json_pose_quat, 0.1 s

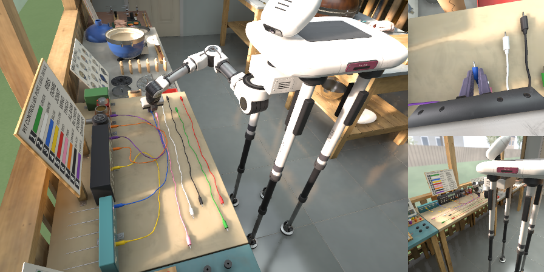R 667 -330 18, 7 -49 -87, -99 -13 0, 11. Base. Camera 766 849 882, -25 -70 -67, -96 29 5
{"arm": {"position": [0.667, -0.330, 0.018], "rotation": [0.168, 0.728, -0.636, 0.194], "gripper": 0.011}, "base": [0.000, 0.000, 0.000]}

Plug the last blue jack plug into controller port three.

{"arm": {"position": [0.667, -0.330, 0.020], "gripper": 0.000}}
